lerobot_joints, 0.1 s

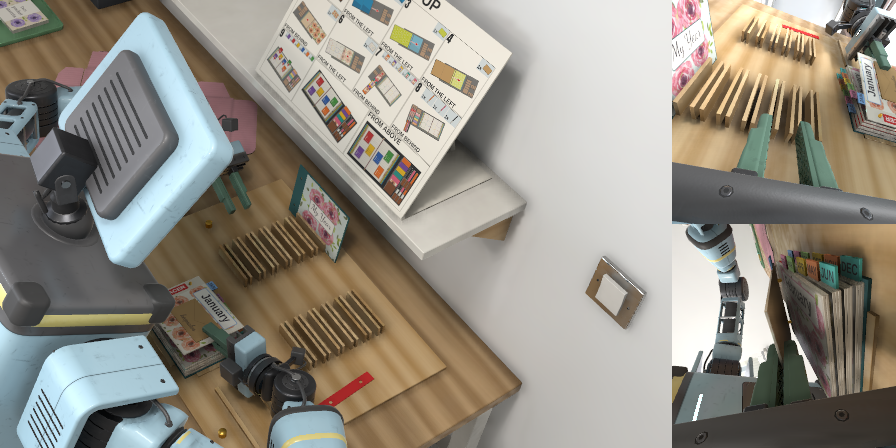R joints 97 63 -96 128 -21 31 -10, 333 -68 69, -17 97 -17, 0 -17 -99, 3. L joints 90 55 -64 94 135 -61 111, 526 170 79, -3 -92 -40, -100 -1 10, 24. Torso joints 339. Base. Camera -156 -919 1380, 45 53 -72, 82 -56 10
{"right_j1.pos": 96.9, "right_j2.pos": 62.8, "right_j3.pos": -95.6, "right_j4.pos": 127.5, "right_j5.pos": -21.4, "right_j6.pos": 31.0, "right_j7.pos": -10.0, "right_grip.pos": 3, "left_j1.pos": 89.7, "left_j2.pos": 55.2, "left_j3.pos": -63.7, "left_j4.pos": 93.8, "left_j5.pos": 134.9, "left_j6.pos": -60.8, "left_j7.pos": 110.6, "left_grip.pos": 22, "t1.pos": 339.2, "forward.pos": 0.0, "left.pos": 0.0, "turn_left.pos": 0.0}

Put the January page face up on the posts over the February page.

{"right_j1.pos": 97.0, "right_j2.pos": 62.9, "right_j3.pos": -95.6, "right_j4.pos": 127.6, "right_j5.pos": -21.4, "right_j6.pos": 31.0, "right_j7.pos": -10.0, "right_grip.pos": 0, "left_j1.pos": 90.7, "left_j2.pos": 47.7, "left_j3.pos": -61.8, "left_j4.pos": 76.8, "left_j5.pos": 139.8, "left_j6.pos": -68.7, "left_j7.pos": 103.7, "left_grip.pos": 22, "t1.pos": 338.7, "forward.pos": -0.1, "left.pos": 0.1, "turn_left.pos": 0.0}
